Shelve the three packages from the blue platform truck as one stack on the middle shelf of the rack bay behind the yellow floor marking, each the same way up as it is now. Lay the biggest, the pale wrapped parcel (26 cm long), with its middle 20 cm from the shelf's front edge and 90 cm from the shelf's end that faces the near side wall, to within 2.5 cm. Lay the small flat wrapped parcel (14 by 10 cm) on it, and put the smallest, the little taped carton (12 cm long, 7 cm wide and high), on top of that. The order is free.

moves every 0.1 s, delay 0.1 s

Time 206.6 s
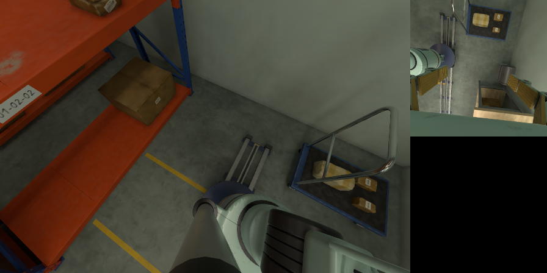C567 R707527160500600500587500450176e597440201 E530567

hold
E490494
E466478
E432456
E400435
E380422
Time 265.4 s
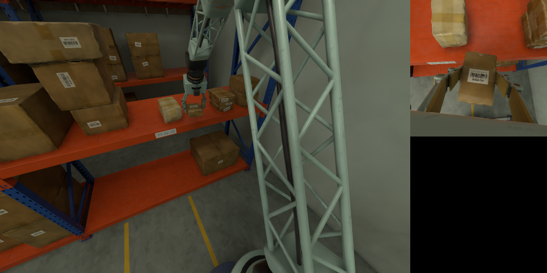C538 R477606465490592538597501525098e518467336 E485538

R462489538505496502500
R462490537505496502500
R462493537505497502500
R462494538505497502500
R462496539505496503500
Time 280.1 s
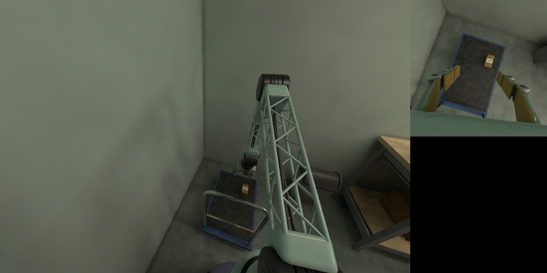C538 R580754434507594533598499482118e574556406 E485538

R517550511504503499500
R517550510504503498500
R517551510504503498500
R517550511504503499500
R517550510504503499500
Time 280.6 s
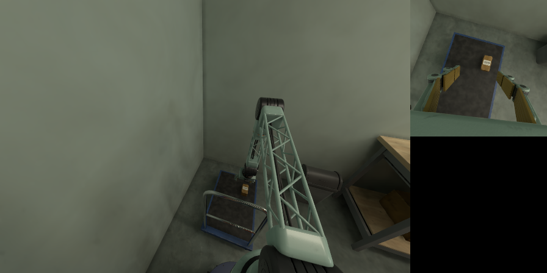C538 R589782440510592537597499477118e581586411 E485538

R517550510505503499500
R517550511505503499500
R517550511504503499500
R517550510504503499500
R517550510504503499500
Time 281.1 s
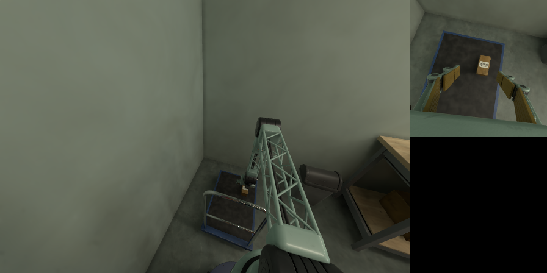C538 R598809446513590541596499472118e587615410 E485538

R516546509504502499500
R514541509504502499500
R512534507504502499500
R510528506503502499500
R508520505
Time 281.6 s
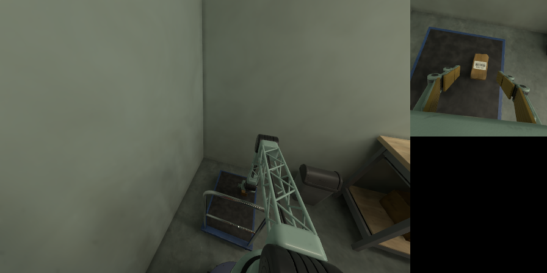C538 R606833450515588545595500468118e591641405 E485538

R505515504502501499500
R503507502
hold
hold
R500500501
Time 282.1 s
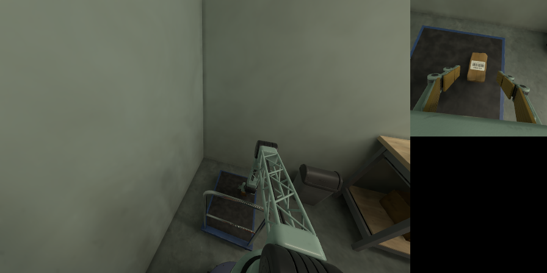C538 R608840452517587547594500467118e591649403 E485538

R500501501
R500506504500501500500
R500514509500502500500
R501521513
R503525514500501500500
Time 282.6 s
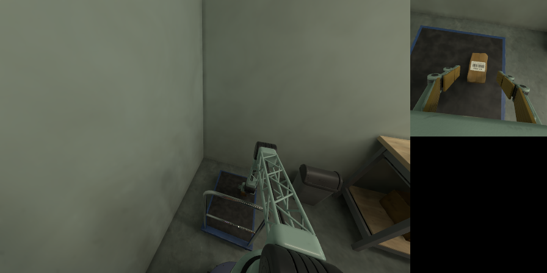C538 R608843454517587547594500465117e590653402 E485538

R505525513
R505523513
R504520512
R504519509
R504515507
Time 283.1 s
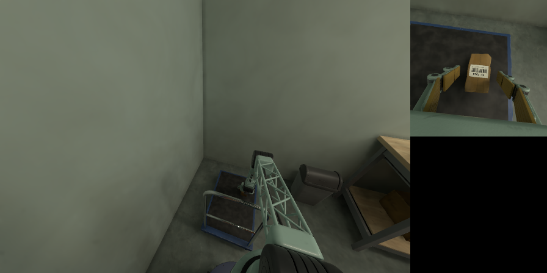C538 R610856461517587546593500464118e588667397 E485538

R503511506
R501506504
hold
hold
R500500500501500500460
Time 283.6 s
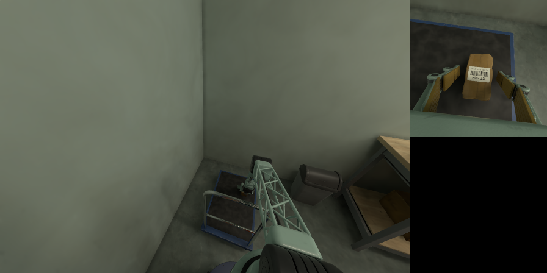C538 R611861464518587546593500464118e587674394 E485538

R500500500500500500460
R501500500500500500460
R501500501500500500460
hold
hold
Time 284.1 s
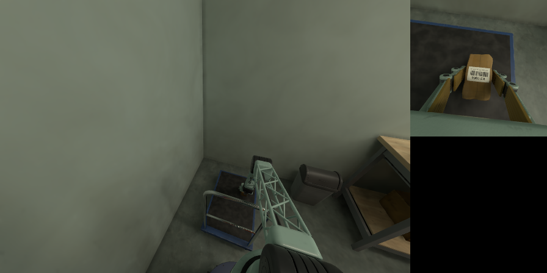C538 R612861464518587547593500464076e588674394 E485538

hold
hold
R500500499500501500494
hold
R499500500500500500500
hold
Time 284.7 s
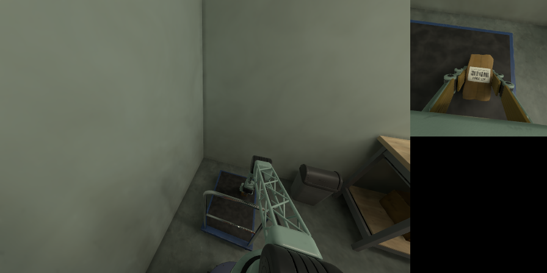C538 R612861464518587547593500464068e587674394 E485538

hold
R500486497
R499470494
R497456491
R495449489498500500500
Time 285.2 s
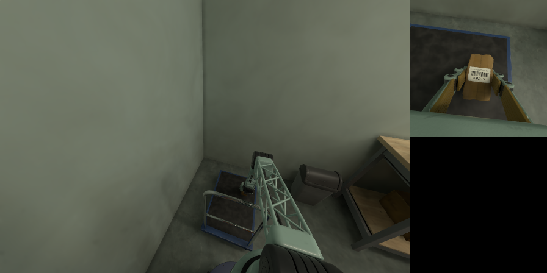C538 R611853462518586548593500464068e588668397 E485538

R492445488498499500500
R490445488
R488446488497498501500
R487446488497498501500
R484447487497497501500
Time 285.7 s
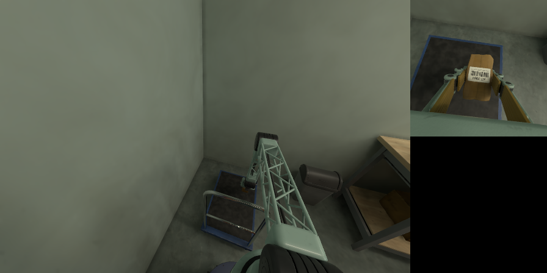C538 R606824455517587547594500466068e589636407 E485538

R482448487497497500500
R482448487497497500500
R482448487497497501500
R482447487497497501500
R481447486497497501500
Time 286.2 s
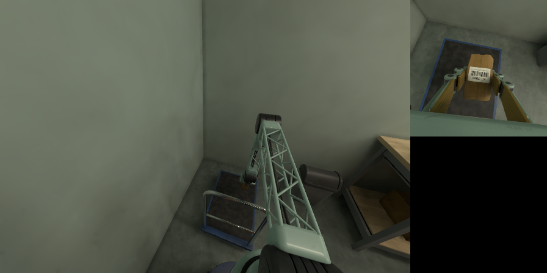C538 R597796447514588545596499471068e585606411 E485538

R481448486497497501500
R481449487497496501500
R481448486497496501500
R481447486497497501500
R481447487498497500500
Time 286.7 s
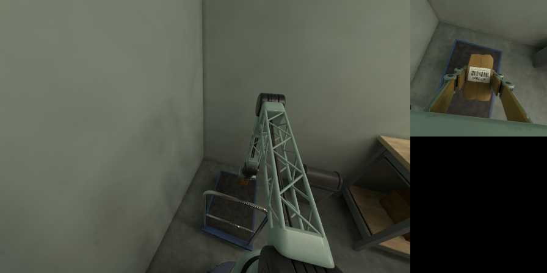C538 R587768440511590542597499477068e579577410 E485538

R481448487497497500500
R481448486497497501500
R481448486497497501500
R481447486498496501500
R482447487498496501500
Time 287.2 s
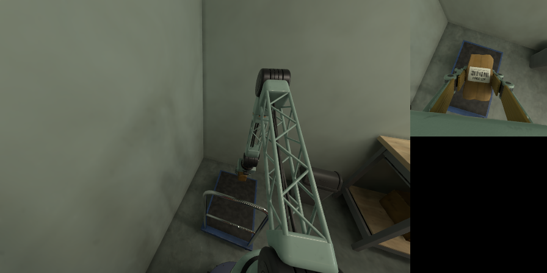C538 R576740432509591540598498483068e571548404 E485538

R482448486497497501500
R481448486497497501500
R481448486497497500500
R482448487498497500500
R481448487498497501500
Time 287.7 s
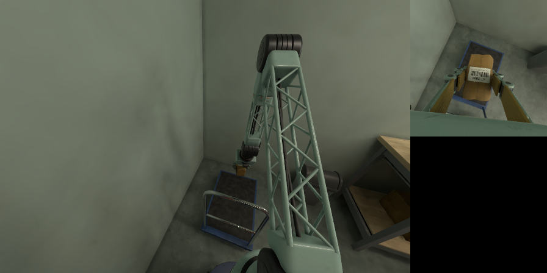C538 R567712425506593537599498489068e562518391 E485538

R481447486497496501500
R481447486497496501500
R481448487498497501500
R481448487498497501500
R482447486498497501500
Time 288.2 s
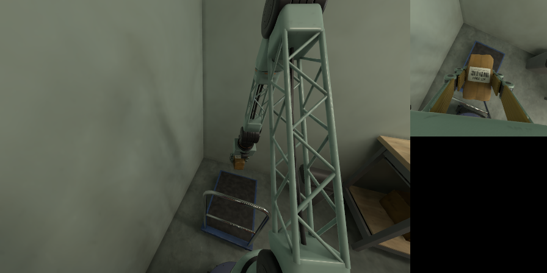C538 R556684417503594534600498494068e553491370 E485538

R481447486497496501500
R481448487498496501500
R481449487498497501500
R481450487498497501500
R481451487498497500500
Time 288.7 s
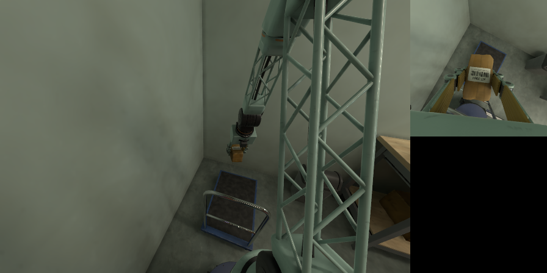C538 R547656410500595531600499501068e546468343 E485538

R482453488498497500500
R483458490498497500500
R486465491498498501500
R491479495
hold
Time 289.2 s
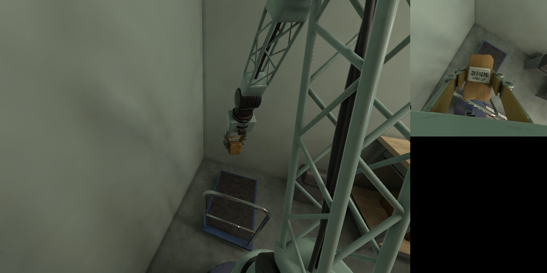C538 R539635404500596528600499505068e542455318 E485538

hold
hold
R500498500
B500499502
B500499506
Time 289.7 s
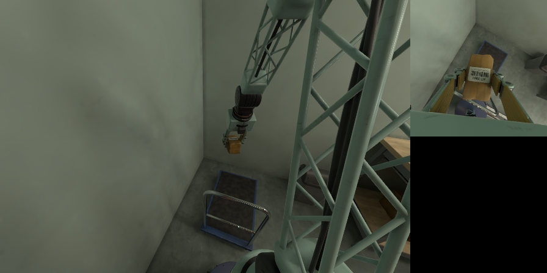C538 R539634404499596528600500505068e542454316 E485538

B499499511
B499498515
B498497520
B497497524
B497496529
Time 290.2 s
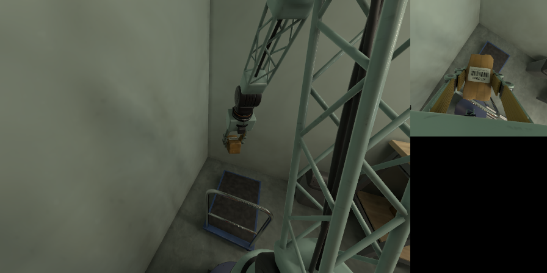C538 R539634404499596527600500505068e543454316 E485538

B496495533
B495494537
B494493541
B493492546
B492491550
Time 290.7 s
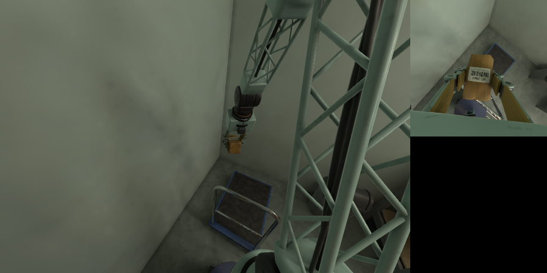C538 R539634404499596527600499505068e543454316 E485538

B490491553
R499499499500499501500 B488490556
R499499499 B486489560
B484489564
B482488567
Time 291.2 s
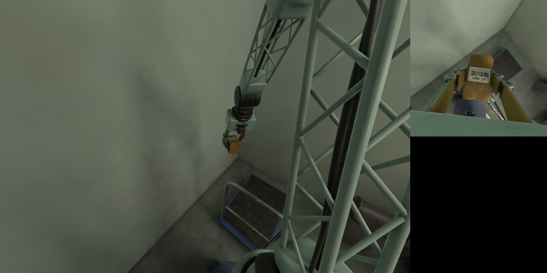C538 R539634404499596527600499506068e543454317 E485538

B480488569
B478488571
B475489575
B472490578
B470490579
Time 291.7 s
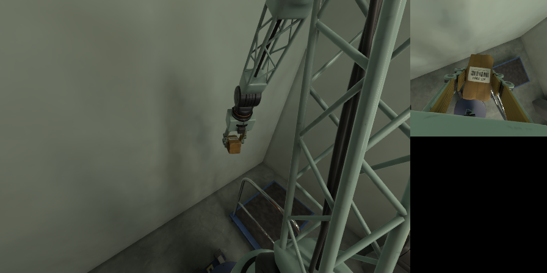C538 R539634404499596527600499506068e543454317 E485538

B468491581
B466493582
B465496584
B463498585
B462499586
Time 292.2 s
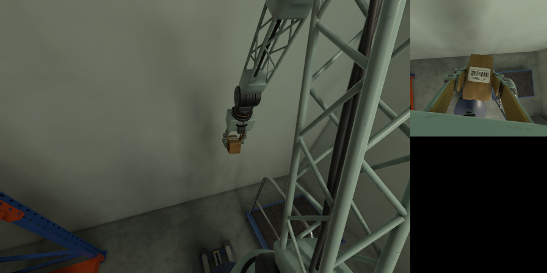C538 R539634404499596527600499506068e544454318 E485538

B461502587
B461505587
B461508587
B462510587
B463512587
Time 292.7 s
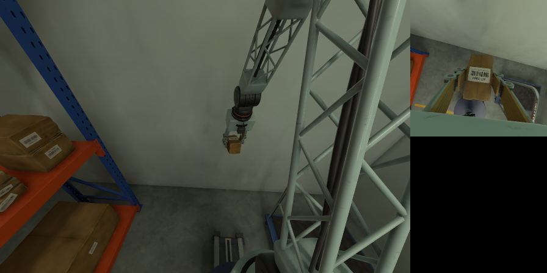C538 R539634404500596527600499506068e544454318 E485538

B465515587
B466517586
B468518585
B471519584
B474520582
